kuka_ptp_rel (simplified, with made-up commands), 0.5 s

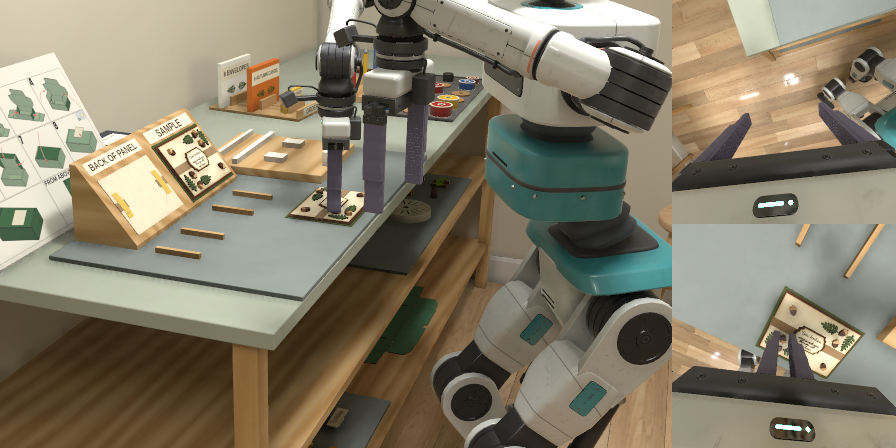R joints 108 24 -114 106 -78 70 84, 416 -79 34, 0 0 -100, -13 -99 0, 17. L joints 120 67 -97 107 -73 106 6, 400 345 206, 0 0 -100, -57 -82 0, 126. Torso joints 286. Base. Camera 671 1548 626, -15 -92 -36, -99 15 2

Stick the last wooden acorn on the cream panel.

R: PTP_REL {A1 0.41, A2 0.18, A3 0.21, A4 1.11, A5 0.01, A6 0.07, A7 0.88}
R: GRIP(0.0)
